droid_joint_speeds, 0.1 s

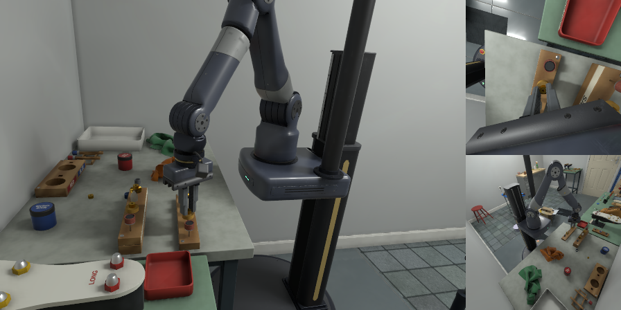R joints -39 41 100 0 39 98, 375 248 870, -1 -1 -100, 86 51 -1, 14. Torso joints 525. Base. Camera 430 864 1242, -23 -91 -35, -97 22 8

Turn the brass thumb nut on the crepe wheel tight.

[0.01, 0.02, -0.05, 0.00, 0.08, 0.40, 0.92, 0.000, 0.000, 0.000, 0.00]
